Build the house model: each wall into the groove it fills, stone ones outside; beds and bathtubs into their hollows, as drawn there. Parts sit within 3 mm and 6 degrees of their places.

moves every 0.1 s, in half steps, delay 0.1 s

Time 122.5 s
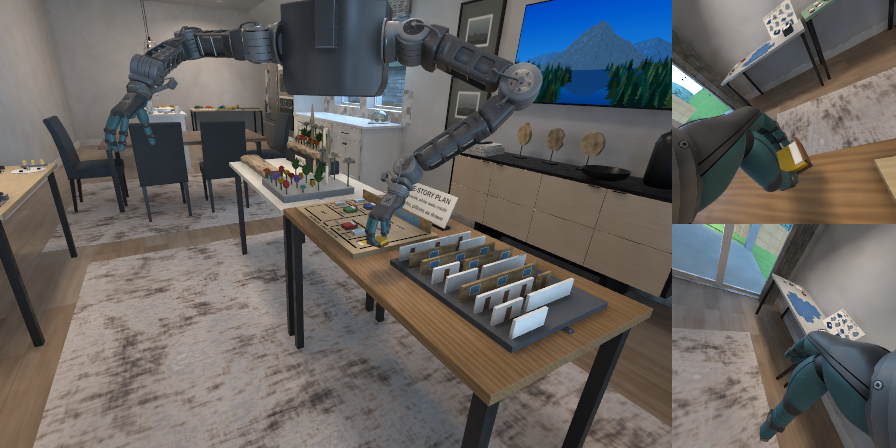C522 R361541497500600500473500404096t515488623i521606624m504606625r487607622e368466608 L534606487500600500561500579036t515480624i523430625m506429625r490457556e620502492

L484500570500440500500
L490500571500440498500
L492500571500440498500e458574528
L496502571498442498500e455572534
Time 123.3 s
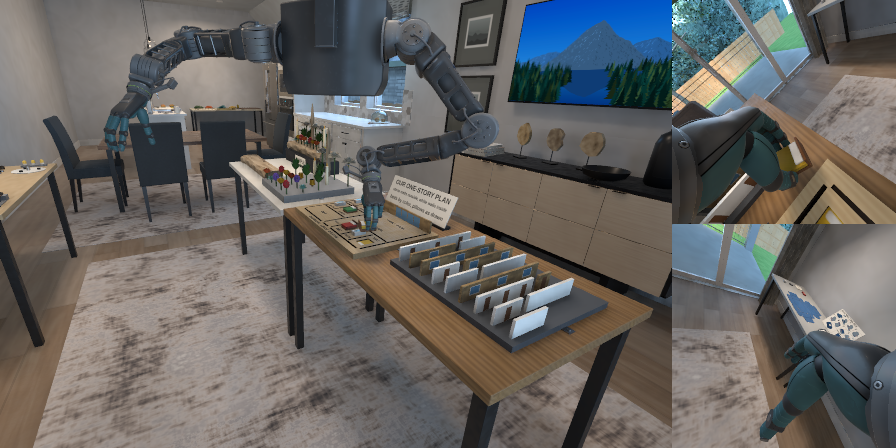C522 R361541497500600500473500404096t515488623i521606624m504606625r487607622e368466608 L530607518500600499478501598036t515480624i523430625m506429625r490457556e604531508

L505524582500458498500
L505550580500472498500e477534580
L505570558e486524575
L505578534e486516547
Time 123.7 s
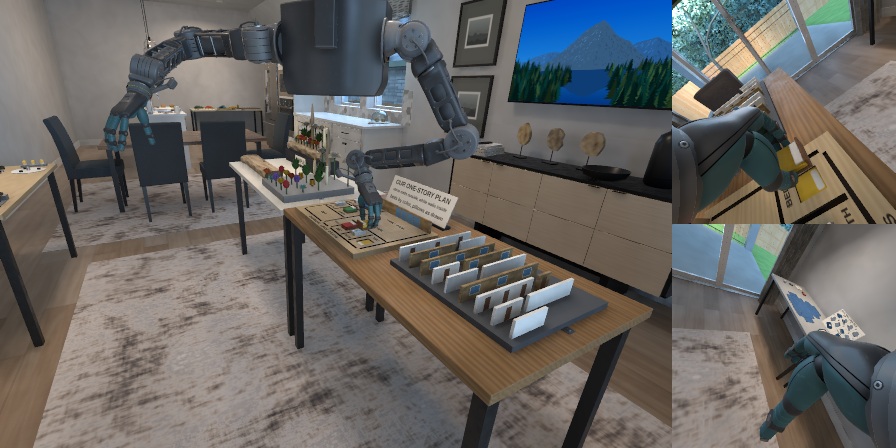C522 R361541498500600500473500404096t515488623i521606624m504606625r487607622e368466608 L531616534501600499457501590036t515480624i523430625m506429625r490457556e599539524

L503562510500500500500
L498536502
L498514500
hold
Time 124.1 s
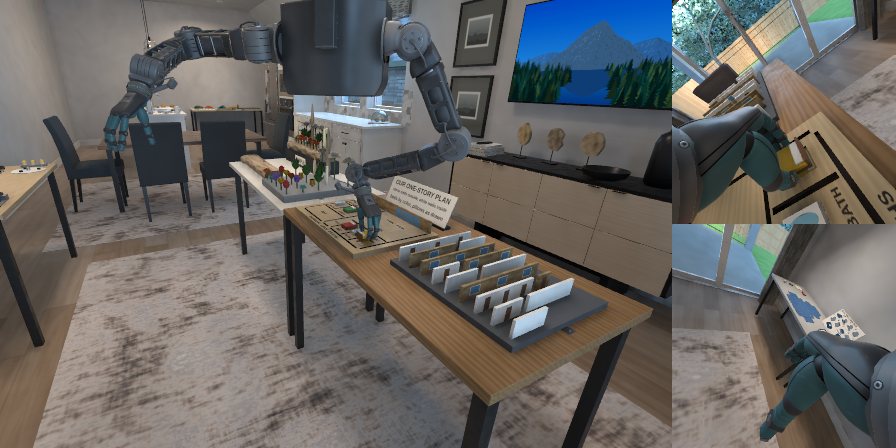C522 R361541497500600500473500404096t515488623i521606624m504606625r487607622e368466608 L531625535501600499457501590036t515480624i523430625m506429625r490457556e596541527

hold
hold
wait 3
L502504498500500502500
L502508498500498504500
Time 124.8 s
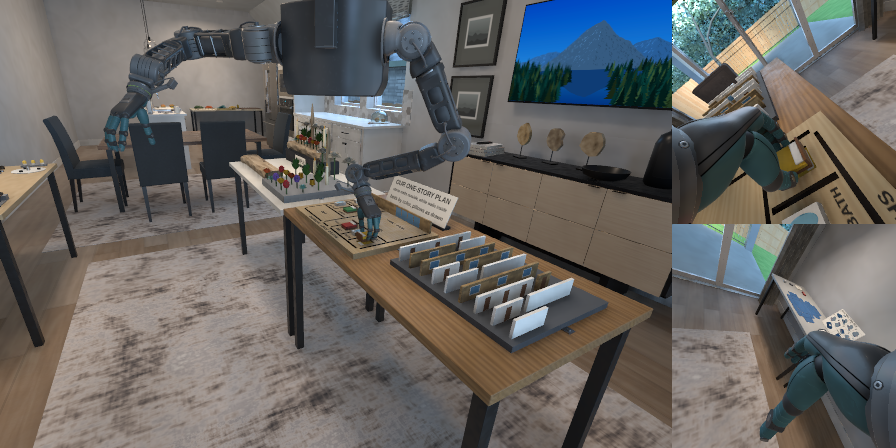C522 R361541497500600500473500404096t515488623i521606624m504606625r487607622e368466608 L531625535501600500457501590036t515480624i523430625m506429625r490457556e596541527

L500510498
L498508500
L500510500
L502512500
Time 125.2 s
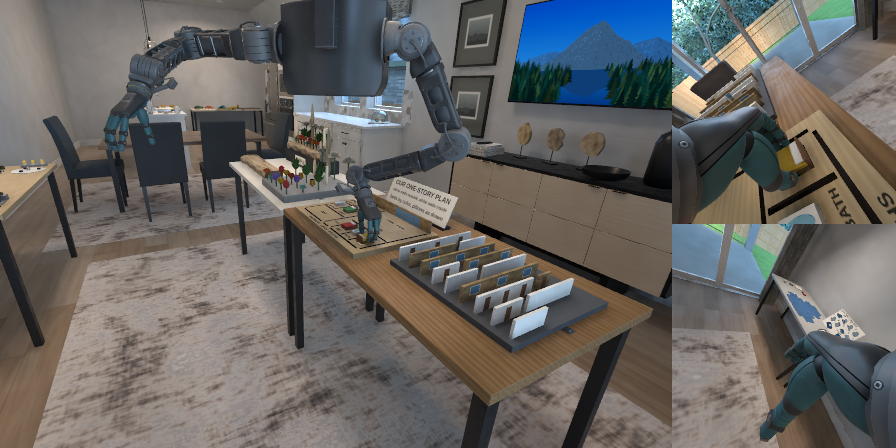C522 R361541497500600500473500404096t515488623i521606624m504606625r487607622e368466608 L531627535500600500456500590036t515480624i523430625m506429625r490457556e596541527

L500512500i500508498
L498508500
L500504500
hold
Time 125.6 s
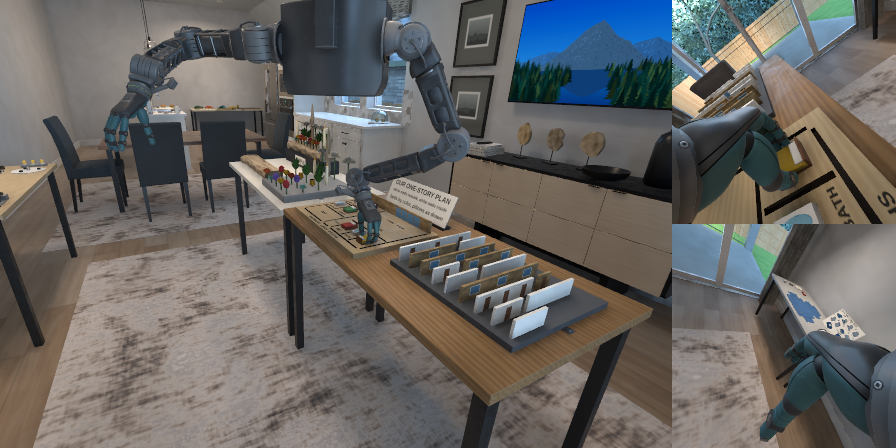C522 R361541497500600500473500404096t515488623i521606624m504606625r487607622e368466608 L531628535500600500456500590035t515480624i524430625m506430625r490457556e596541527

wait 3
Lt501493499i499504499m500503499
Lt500501500i500501500m500501500
Lt500502500i500498500m500498500
Lt500504500i500496500m500496500
Lt500508500i500489500m500489500r500501502
Lm500488500r500502506
Lt500503500m500489500r500503507
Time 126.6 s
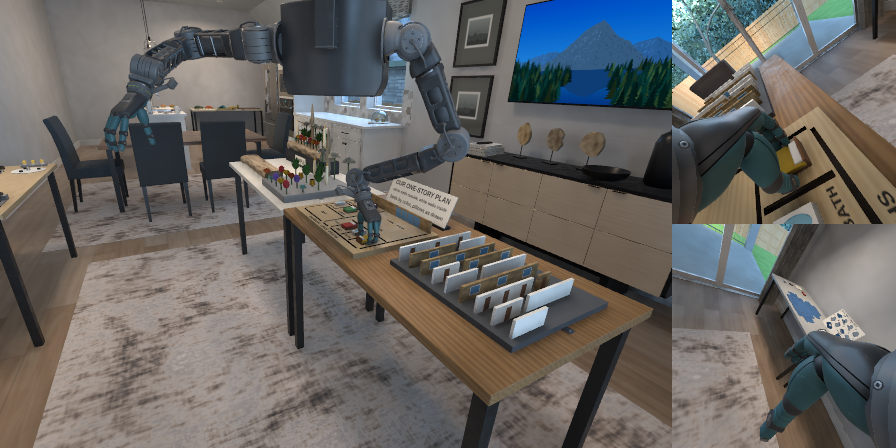C522 R361541497500600500473500404096t515488623i521606624m504606625r487607622e368466608 L531629535500600500456500590053t515488624i524421625m506421625r490458558e595541527

Lm500493500r500502506
Lr500501505
Lm500502500r500500503
L500488500m500504500
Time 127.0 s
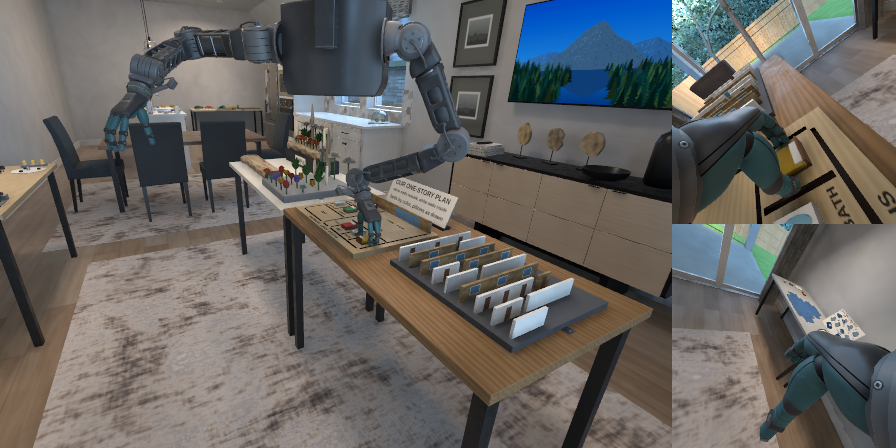C522 R361541497500600500473500404096t515488623i521606624m504606625r487607622e368466608 L531629535500600500456500590057t515488624i524419625m506414625r490460565e595541527

L500470500
L502448498e517488489
L503424492m500501500e525484484
L512416471e534476475
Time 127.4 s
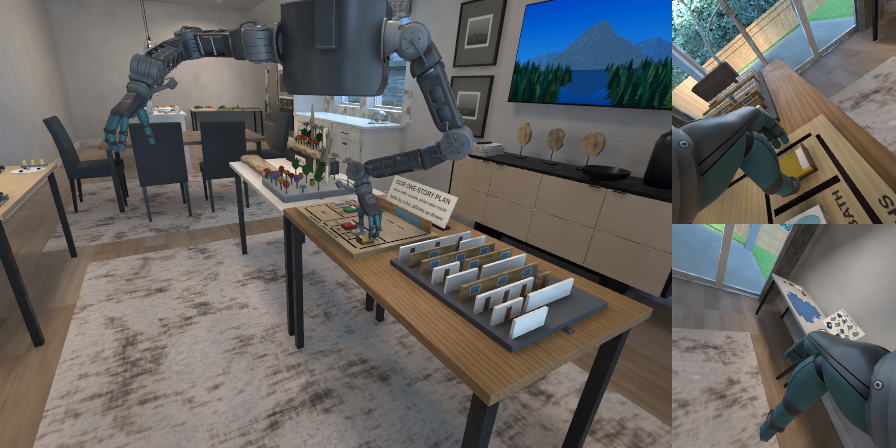C522 R361541497500600500473500404096t515488623i521606624m504606625r487607622e368466608 L531618534499600500456500590055t515488624i524419625m506418625r490460565e599539525

L522428446r500500501
L531452421498500500500
L536478409
L540494404498500498500
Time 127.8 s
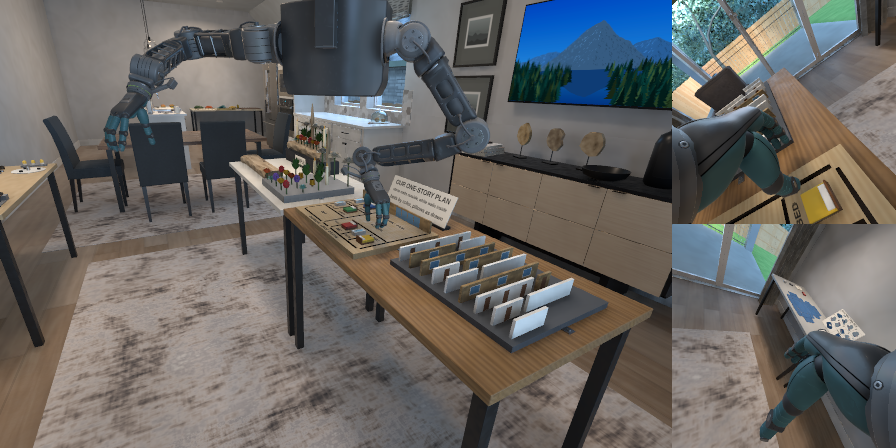C522 R361541497500600500473500404096t515488623i521606624m504606625r487607622e368466608 L538607519500600500456500590055t515488624i524419625m506418625r490460566e609531517

L542498402e536452455
L548500406498502498500e536446457
L559500413496502498500e541440466
L572500428e544434478
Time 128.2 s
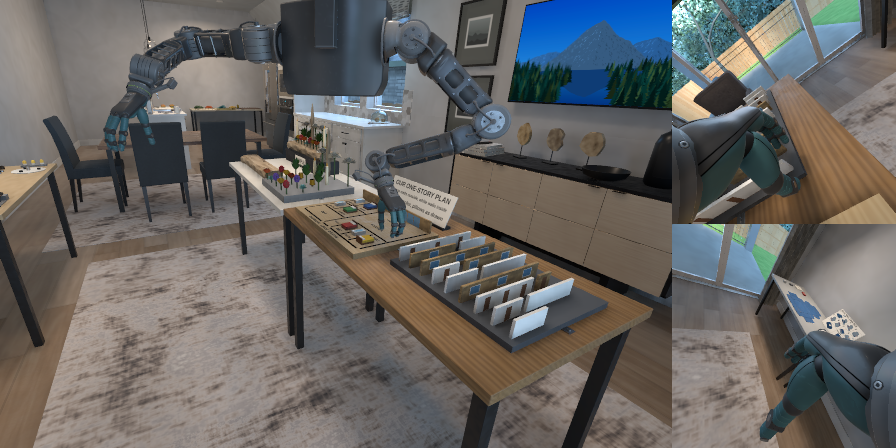C522 R361541497500600500473500404096t515488623i521606624m504606625r487607622e368466608 L546607502501600498456502590055t515488624i524419625m506418625r490460566e615523511

L585500441498500498500e547428486
L595500458
L600500475498500498500
L604500493
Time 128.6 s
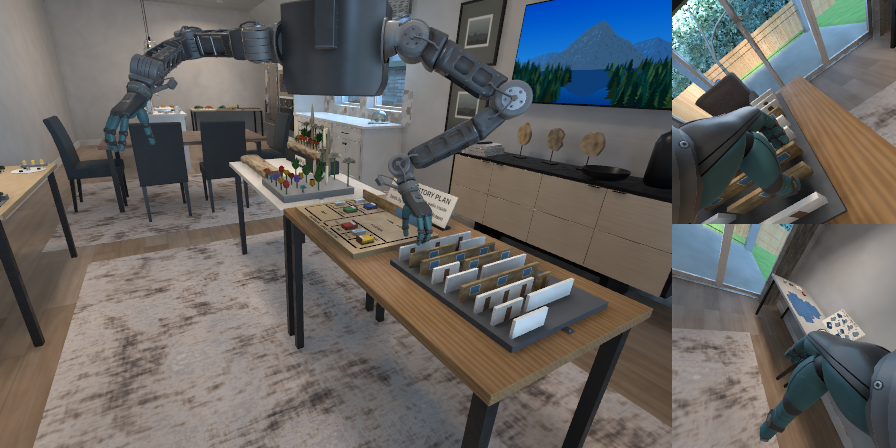C522 R361541497500600500473500404096t515488623i521606624m504606625r487607622e368466608 L568607490502600497456504590055t515488624i524418625m506418625r490460566e627504508

L605500505498500498500
L605500513
L604502515498500498500
L596512514
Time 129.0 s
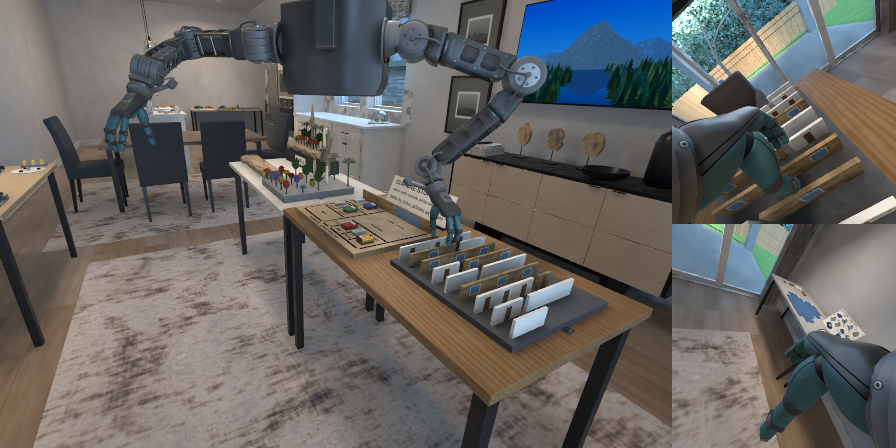C522 R361541497500600500473500404096t515488623i521606624m504606625r487607622e368466608 L590607492503600496456505590055t515488624i524419625m506418625r490460566e633489510

L581526511
L553532508
L524526504
L504518502
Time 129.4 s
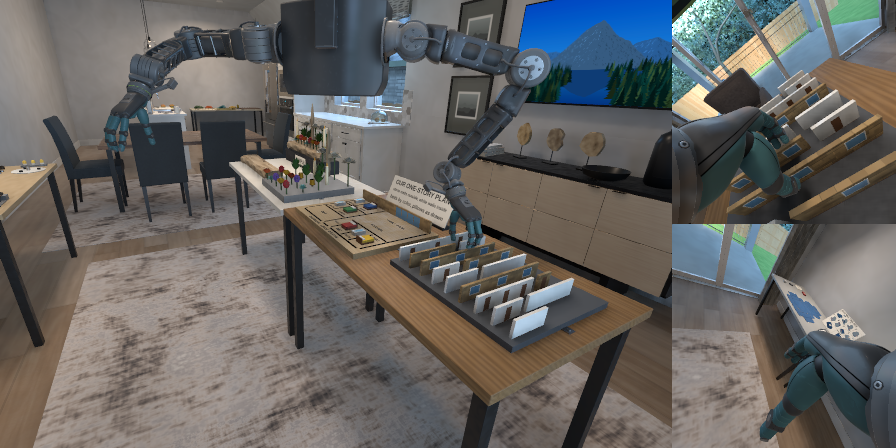C522 R361541497500600500473500404096t515488623i521606624m504606625r487607622e368466608 L603613494503600495456505590055t515488624i524418625m506418625r490460566e634488511

hold
hold
hold
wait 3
L498520498t500495500i500505500m500505500
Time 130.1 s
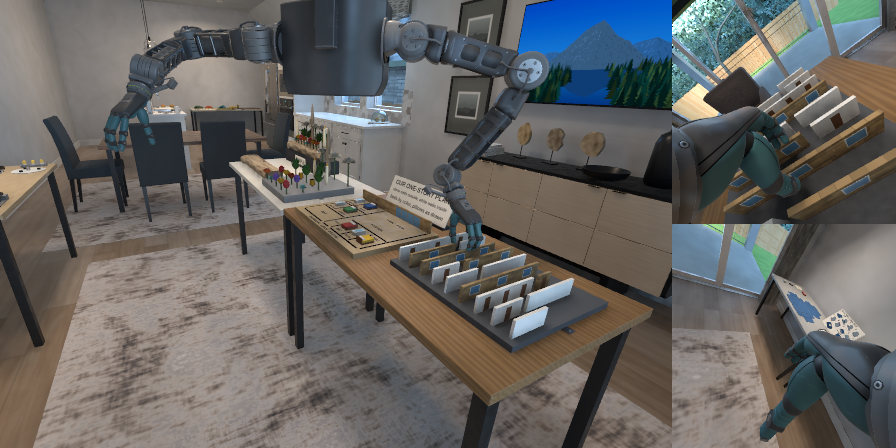C522 R361541497500600500473500404096t515488623i521606624m504606625r487607622e368466608 L603614494503600495456506590055t515488624i524418625m506418625r490460566e633489511

L498540498502500502500
L498544500t500495500i500505500m500505500
L500534500t500496500i500505500m500505500
L500518500t500496500i500505500m500505500
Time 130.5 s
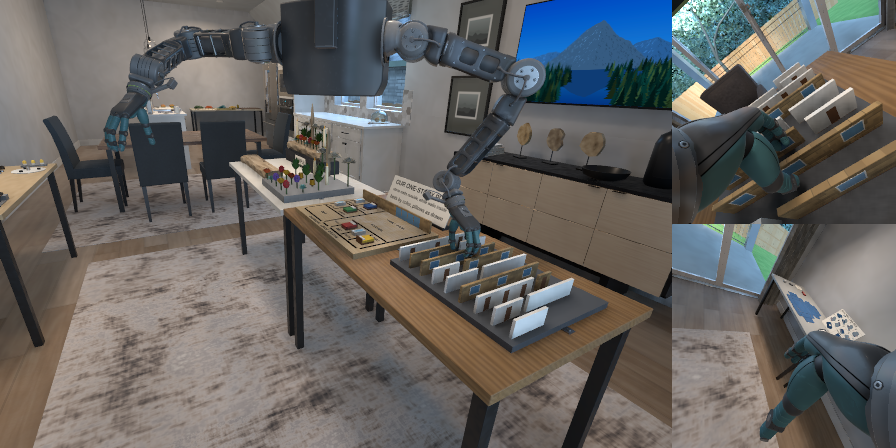C522 R361541497500600500473500404096t515488623i521606624m504606625r487607622e368466608 L602620494503600496456504590046t515483624i524423625m506423625r490460566e632494511

L500506500t500496500i500505500m500504500
Lt500496500i500504500m500504500
Lt500496500i500505500m500504500
Lt500496500i500504500m500504500
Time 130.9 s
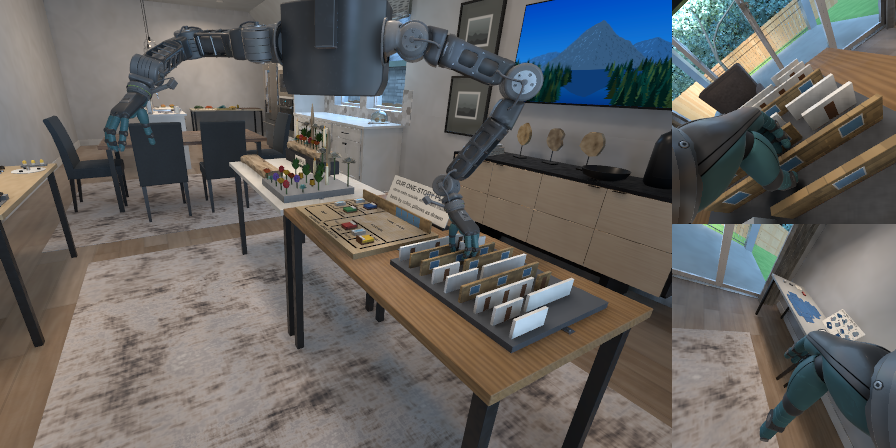C522 R361541497500600500473500404096t515488623i521606624m504606625r487607622e368466608 L602623494503600496456504590036t515479624i524429625m506428625r490460566e631496511

Lt500496500i500504500m500504500
Lt500496500i500505500m500504500
Lt500496500m500504500
Lt500495500i500505500m500504500
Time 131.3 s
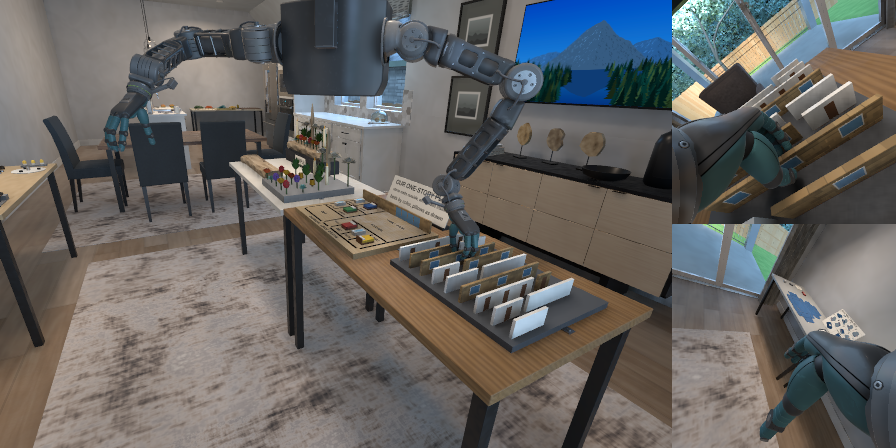C522 R361541497500600500473500404096t515488623i521606624m504606625r487607622e368466608 L602622494503600496456504590026t515475624i524434625m506434625r490460566e631496511

Lt500495500i500505500m500504500
Lt500495500i500505500m500504500
Lt499496500i500505500m500504500
Lt499495500i500505500m500505500
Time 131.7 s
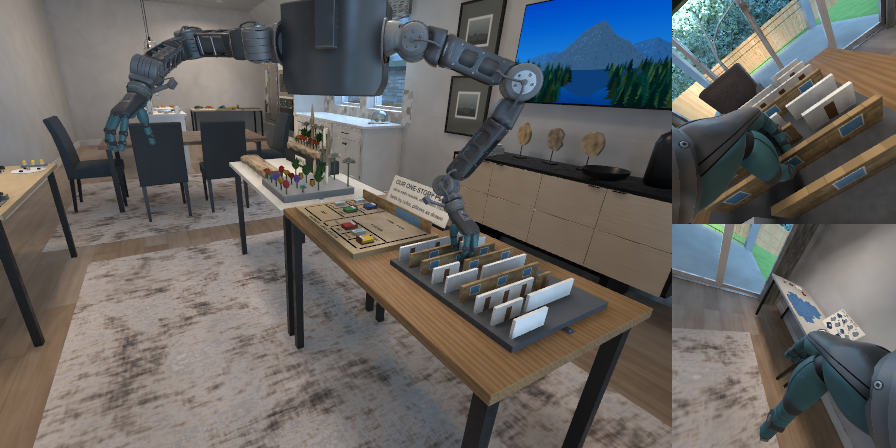C522 R361541497500600500473500404096t515488623i521606624m504606625r487607622e368466608 L602622494503600496456504590013t516468624i524441625m506439625r490460566e631496511

Lt500495500i499505500m500505500
Lt500495500i499505500m500505500
Lt500499500i499501500m500505500
Lt500498499i500502499m500501500
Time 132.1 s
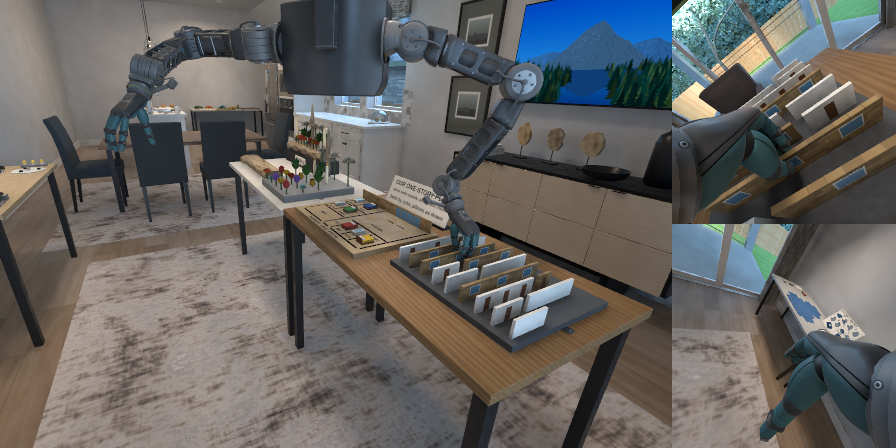C522 R361541497500600500473500404096t515488623i521606624m504606625r487607622e368466608 L602622494503600496456504590006t515465625i524445626m506444625r490460566e631496511

Lt501491497i499505498m500502498r500500499
Lt502484495i499508497m500504497r500500497
Lt502480493i498510496m499507496
Lt502482493r500500497
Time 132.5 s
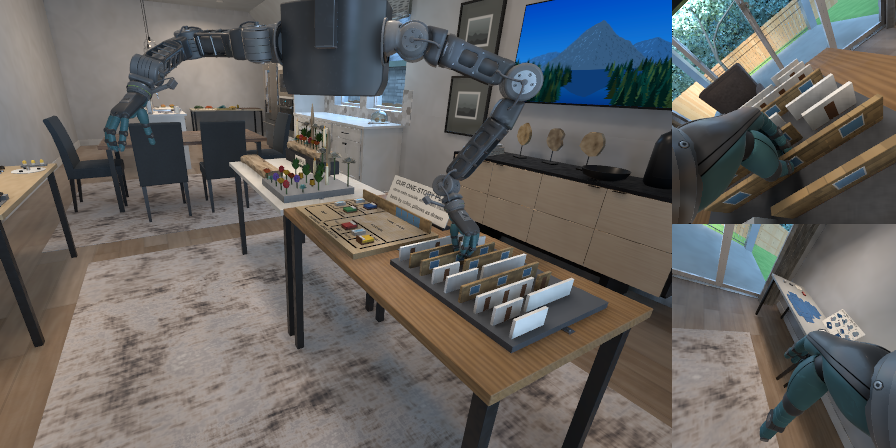C522 R361541497500600500473500404096t515488623i521606624m504606625r487607622e368466608 L602622494503600496456504590004t515464624i524445626m506445625r490460565e631496511

Lr500500497
L500498500t502483494r500500497
L500484500r500500497
L500464500
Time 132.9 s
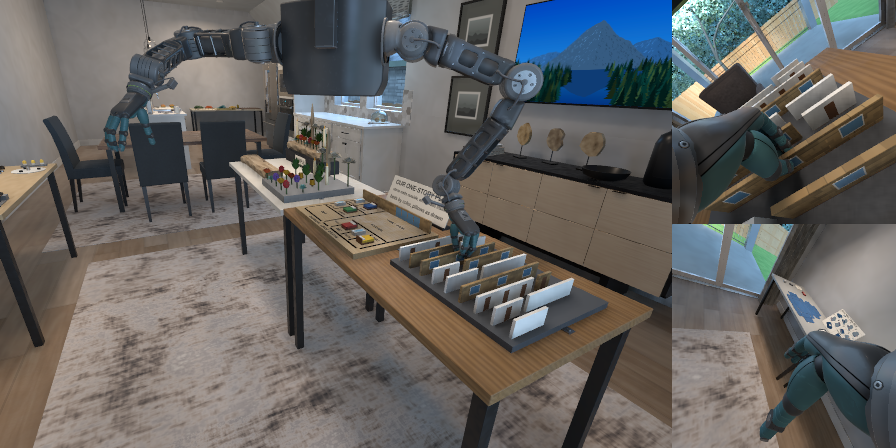C522 R361541497500600500473500404096t515488623i521606624m504606625r487607622e368466608 L602621494503600496456504590003t515463624i524445626m505445625r490460561e632495511

L498438500r500499497
L490418501
L468414503
L444422507r500499498
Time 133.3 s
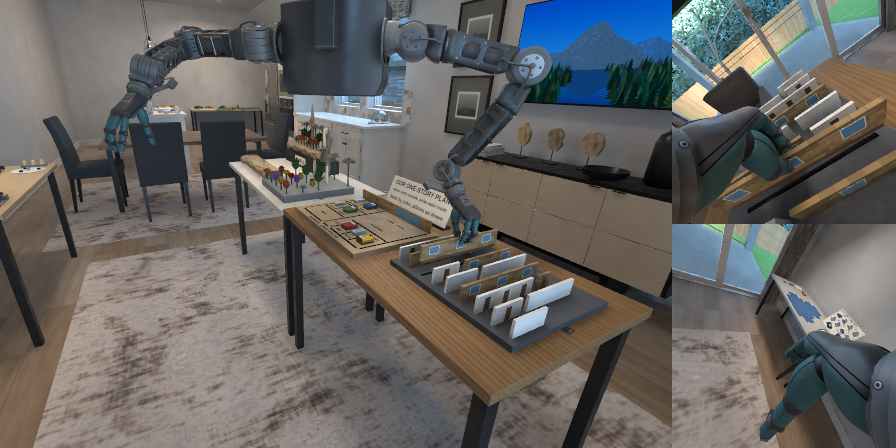C522 R361541497500600500473500404096t515488623i521606624m504606625r487607622e368466608 L600606494503600497456504590003t515463624i524446625m505445625r490459558e635483511

L421450511
L407478516
L398494523r500499499e479576494
L398498531e474586496
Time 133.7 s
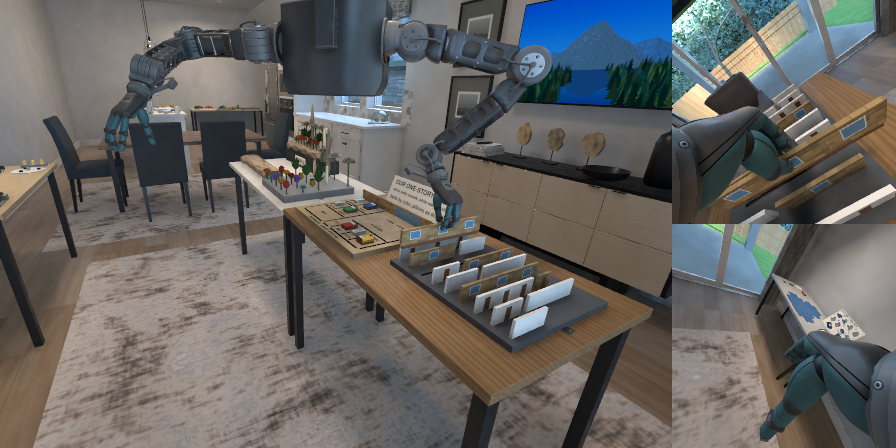C522 R361541497500600500473500404096t515488623i521606624m504606625r487607622e368466608 L583599497503600497456504590003t515463624i524446625m505445625r490458556e634486511

L409500544e468588505
L425502567
L445502585
L462500596498500498500
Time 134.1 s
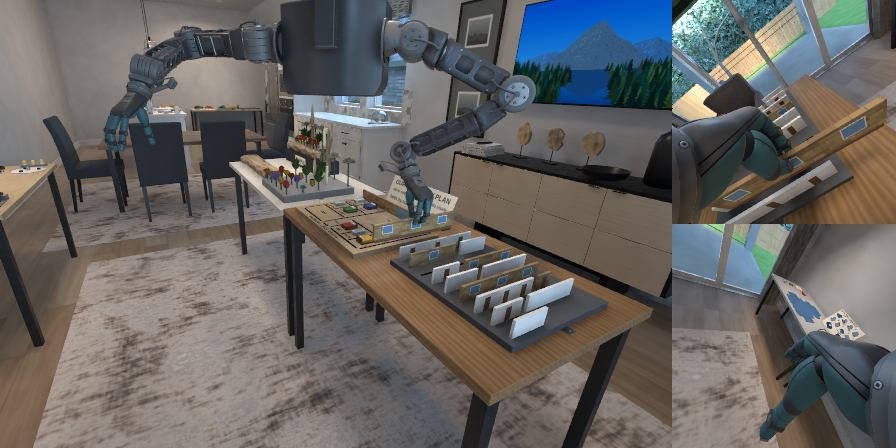C522 R361541497500600500473500404096t515488623i521606624m504606625r487607622e368466608 L564599510503600496456505590003t515463624i524446625m505445625r490457556e627507513

L477500602
L485502602
L490504595e479540536
L493508581e483534538
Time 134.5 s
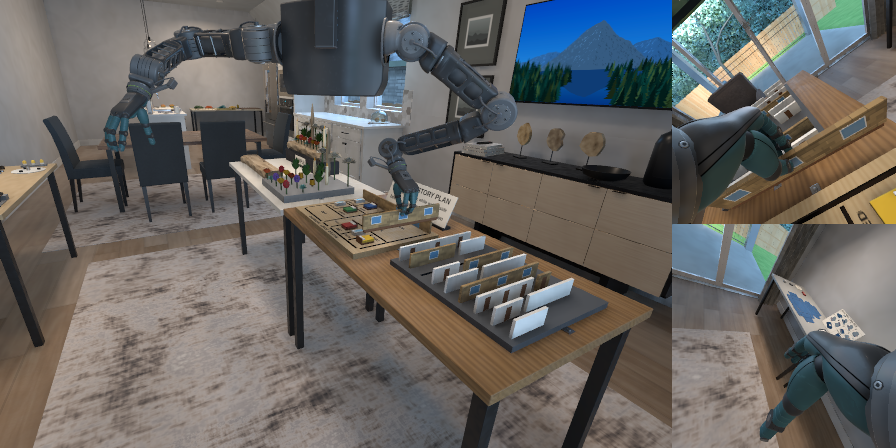C522 R361541497500600500473500404096t515488623i521606624m504606625r487607622e368466608 L560600531503600495457506590003t515463624i524446625m505445625r490457556e622517521

L494514547e491520535
L500516518e498508524
L500510500
L500504498
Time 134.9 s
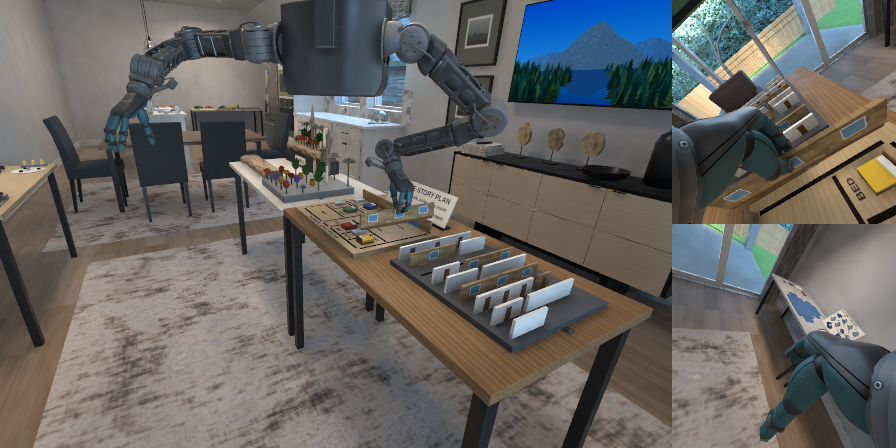C522 R361541497500600500473500404096t515488623i521606624m504606625r487607622e368466608 L559602538503600495457506590003t515463624i524446625m505445625r490457556e621520526

hold
hold
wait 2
L498502498502496502500
L496506496502492504500
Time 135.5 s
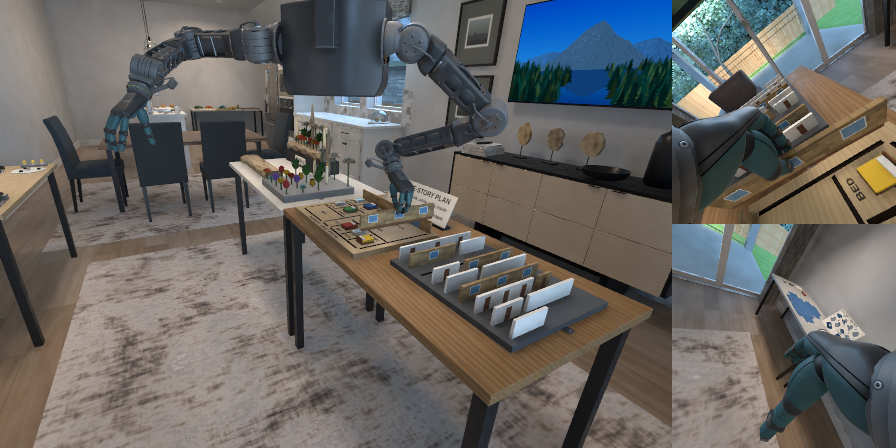C522 R361541497500600500473500404096t515488623i521606624m504606625r487607622e368466608 L559603538503600496456505590003t515463624i524446625m505445625r490457556e621520526

L496510496502494504500
L498514500
L500528500
L500544500
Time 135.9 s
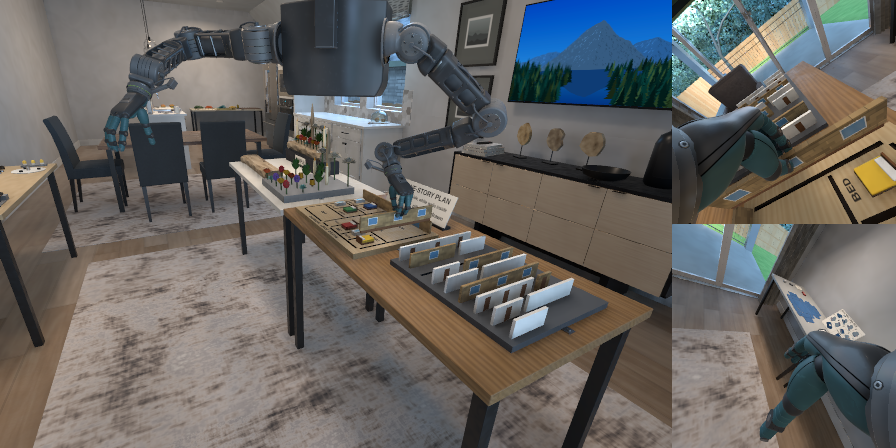C522 R361541497500600500473500404096t515488623i521606624m504606625r487607622e368466608 L558606537501600497453503588003t515463624i524446625m505445625r490457556e620521527

L500552500
L500548500
L500534500
L500518500
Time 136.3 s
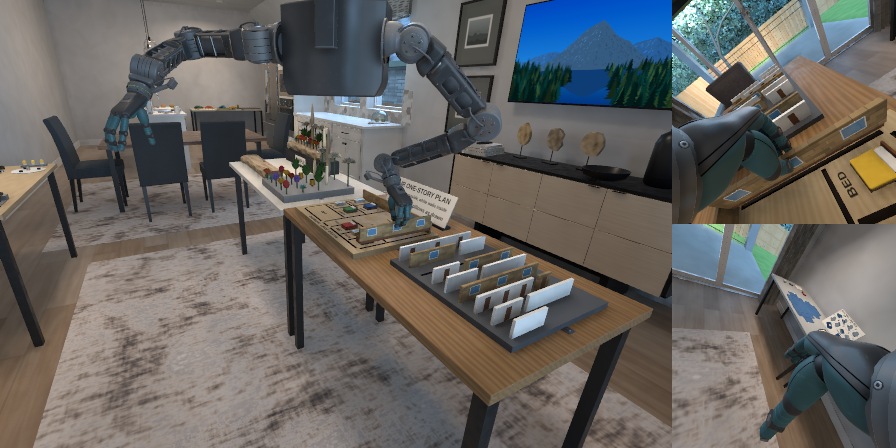C522 R361541497500600500473500404096t515488623i521606624m504606625r487607622e368466608 L558616537501600497454504588003t515463624i524446625m505445625r490457556e617525528

L500506500
hold
L500500500
hold
Li497510496
hold
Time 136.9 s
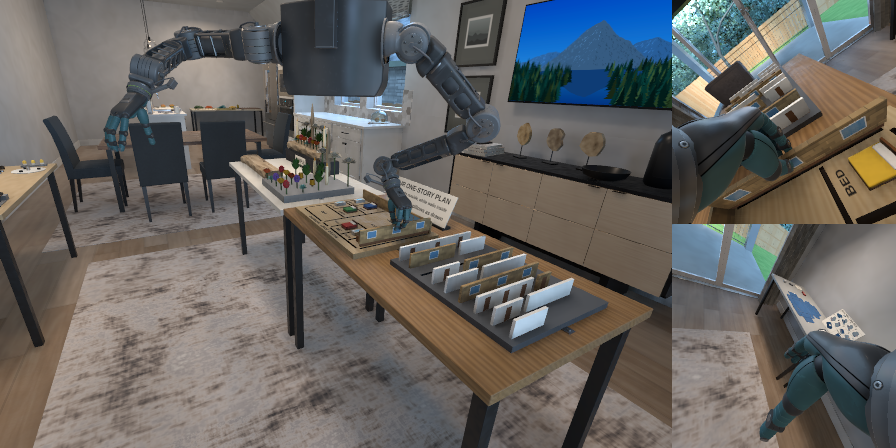C522 R361541497500600500473500404096t515488623i521606624m504606625r487607622e368466608 L558617537501600497454503588003t515463624i524446625m505445625r490457556e617525528

hold
L502502502502500498500
L504506504
L504508502502500498500
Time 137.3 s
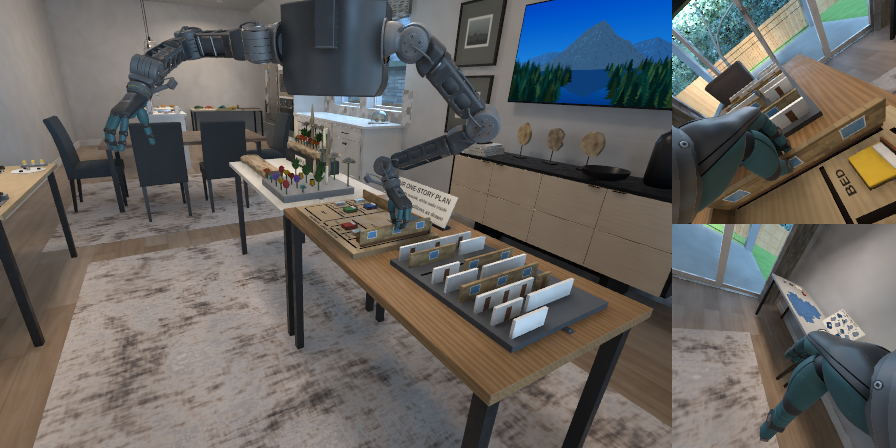C522 R361541497500600500473500404096t515488623i521606624m504606625r487607622e368466608 L558617537502600497454503589003t514463624i524446625m505445625r490457556e617525528

L502510502
L502510502
L500510502
L502508500
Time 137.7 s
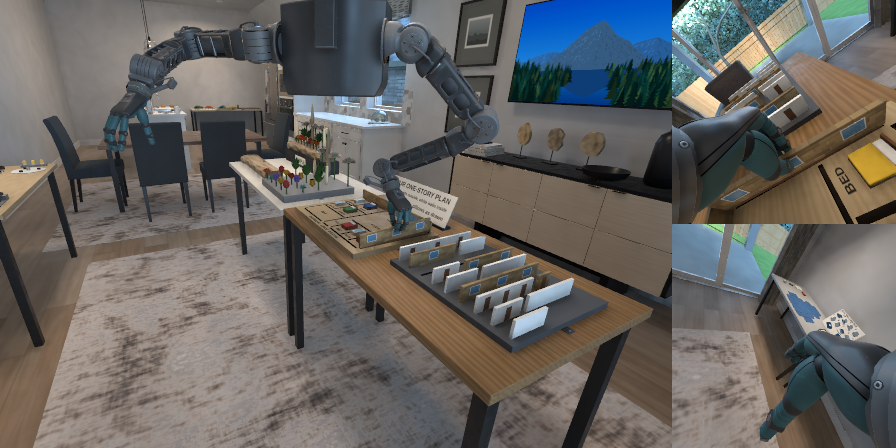C522 R361541497500600500473500404096t515488623i521606624m504606625r487607622e368466608 L558619537503600498454503589003t515463624i524446625m505445625r490457556e616526529

L502508500
L502510502498500502500
L502510504
hold
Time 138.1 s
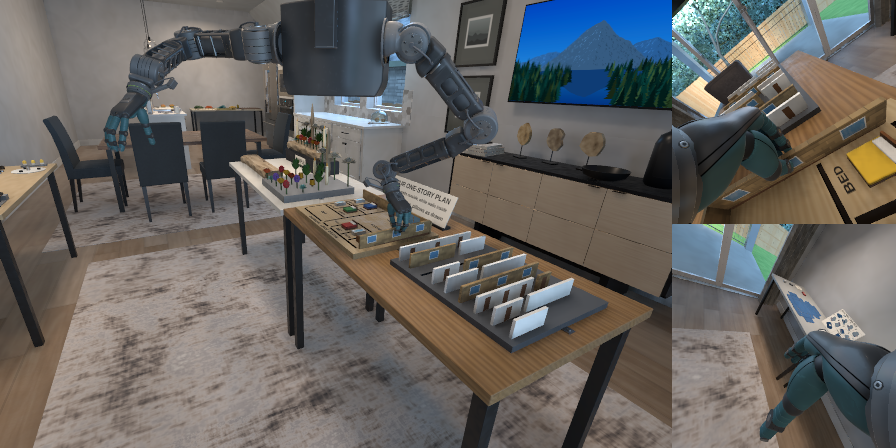C522 R361541497500600500473500404096t515488623i521606624m504606625r487607622e368466608 L558621537502600497454503589003t515463624i524446625m505445625r490457556e615527529

L502502502500500502500
hold
hold
hold
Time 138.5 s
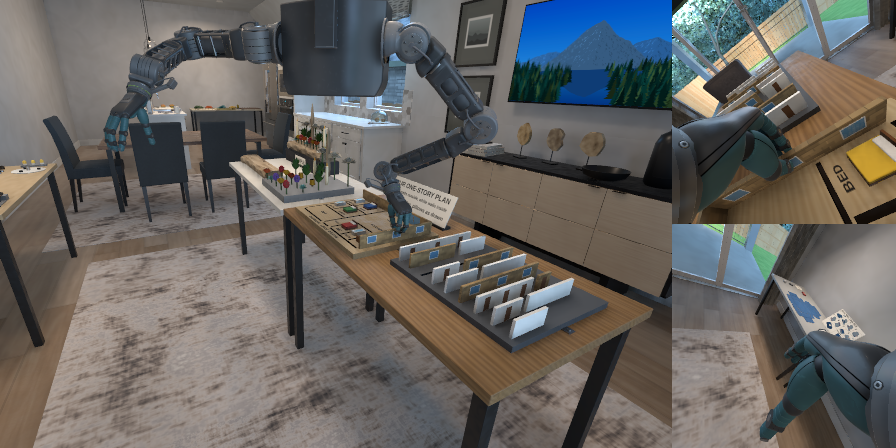C522 R361541497500600500473500404096t515488623i521606624m504606625r487607622e368466608 L558622537501600497454503589003t515463624i524446625m505445625r490457556e615527529

Lt501491497i499505498m500504498
Lt500501500i500501500m500501500
Lt500502500i500498500m500498500
Lt500504500i500496500m500496500
Lt500509500i501488500m500489500r500501503
Lt500514499i500484499m500485500r500501505
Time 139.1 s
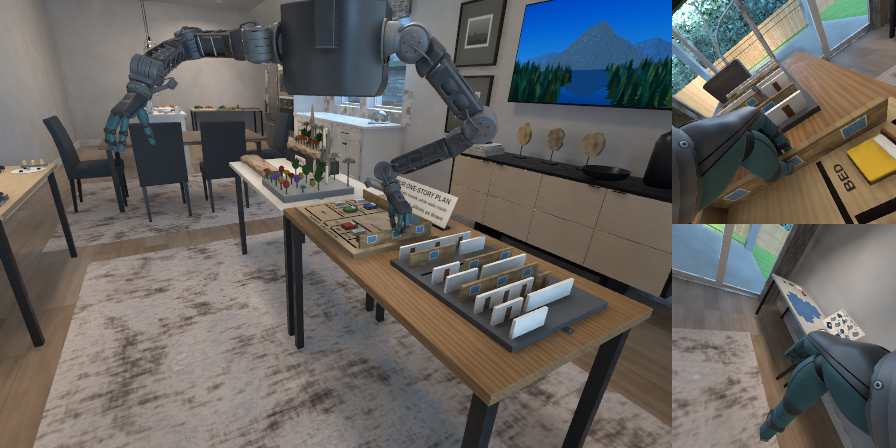C522 R361541497500600500473500404096t515488623i521606624m504606625r487607622e368466608 L559622538501600497454503589009t514467624i524443625m506442625r490457556e615527529

Lt500510500i500487500m500489501r500501505
Li499494500r500501506
Lm501498500r500501505
Lt501500500r500501504
